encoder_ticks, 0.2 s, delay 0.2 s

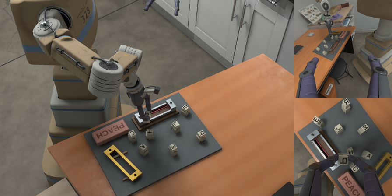R joints 104 50 -125 132 -64 -28 -95, 343 -325 871, 30 -5 -95, -15 -99 1, 19, tips 0 -18 146, 0 18 146. L joints 84 36 -77 82 -69 44 109, 386 100 1029, -30 -79 -54, -85 48 -23, 126, tips 0 75 146, 0 -74 147. Torso joints 510. Base. Camera 398 -1278 2137, -4 63 -78, 100 4 -2
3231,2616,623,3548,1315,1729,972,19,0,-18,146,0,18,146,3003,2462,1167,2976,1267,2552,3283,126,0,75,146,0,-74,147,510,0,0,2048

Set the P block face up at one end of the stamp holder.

3183,2660,653,3544,1422,1750,534,4,0,-6,141,0,1,139,3003,2462,1166,2976,1267,2552,3283,126,0,75,146,0,-74,147,510,0,0,2048
